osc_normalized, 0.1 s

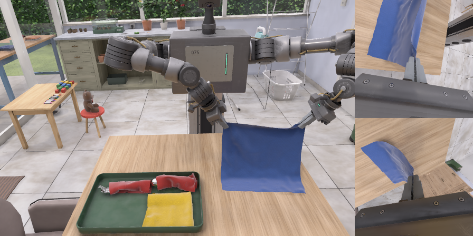R 366 56 232, -23 50 -83, -96 0 27, 2. L 367 361 231, -23 -50 -83, -96 0 27, 2. Base. Camera 1267 -65 756, -88 -7 -48, -6 100 -4

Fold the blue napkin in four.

[-0.006, 0.000, -0.009, 0.000, 0.000, 0.000, 0.95, -0.008, 0.001, -0.011, 0.000, 0.000, 0.000, 0.95, 0.000, 0.000, 0.000]
